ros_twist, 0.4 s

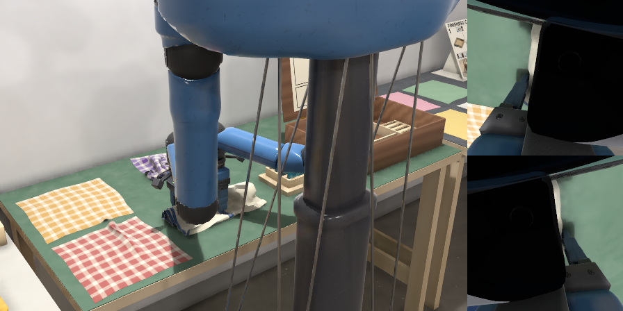R 411 -45 819, 0 -1 -100, 100 0 0, 67. L 412 68 818, 0 0 -100, -100 0 0, 66. Base. Camera -855 792 1678, 74 -53 -42, -59 -81 -1

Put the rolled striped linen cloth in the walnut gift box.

right_twist: {linear: {x: 0.000, y: 0.000, z: 0.000}, angular: {x: 0.00, y: 0.00, z: 0.00}}
right_gripper: {position: 0.067}
left_twist: {linear: {x: 0.000, y: 0.000, z: 0.000}, angular: {x: 0.00, y: 0.00, z: 0.00}}
left_gripper: {position: 0.066}
cmd_vel: {linear: {x: 0.000, y: 0.000}, angular: {z: 0.000}}
